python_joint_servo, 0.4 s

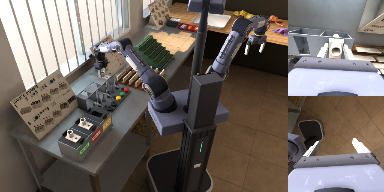R joints 42 -6 -20 87 -11 80 -62, 182 -567 377, 0 0 -100, 0 -100 0, 110. L joints 14 56 -22 51 0 66 19, 590 454 133, 0 0 -100, 71 -71 0, 50. Torso joints 579. Base. Camera -1102 655 1232, 75 -24 -62, -30 -95 0
right.servo_j([0.730, -0.098, -0.348, 1.525, -0.198, 1.401, -1.079])
right.gripper.move(0.110)
left.servo_j([0.249, 0.976, -0.385, 0.892, 0.005, 1.150, 0.338])
left.gripper.move(0.050)
torso.move(0.579)
base.move(0.000, 0.000, 0.000)

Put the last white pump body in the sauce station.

left.gripper.move(0.022)
